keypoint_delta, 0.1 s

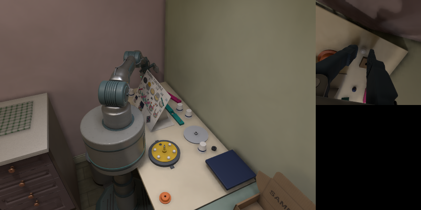R -70 980 1592, 21 97 14, 82 -25 51, 29. Base. Camera 1022, 0 61 79, 100 0 0

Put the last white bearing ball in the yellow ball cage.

R501501500500500500500501500 B500500500
